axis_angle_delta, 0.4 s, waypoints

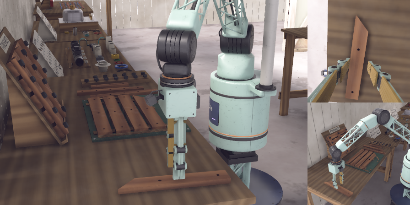R 555 782 57, 0 0 -100, -7 -100 0, 62. Base. Camera 857 1799 613, -22 -92 -33, -97 23 -1

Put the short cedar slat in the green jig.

position: -0.3 0.7 -0.6; rotation: 1.00 0.05 0.03 0.1
base: 0.0 0.0 0.0
